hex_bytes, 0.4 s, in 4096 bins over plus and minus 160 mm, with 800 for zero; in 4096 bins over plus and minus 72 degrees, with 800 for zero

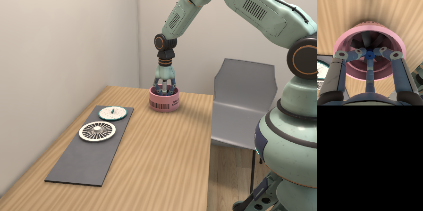R 32 541 1139, 0 100 0, 85 0 -53, 20, tips 0 -19 145, 15 9 146, -16 9 146. Base. Camera 598, 0 46 89, 100 -1 0

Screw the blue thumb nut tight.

7FD7FE80680180A54BCC380075282C8CF87F85474C888847800800800
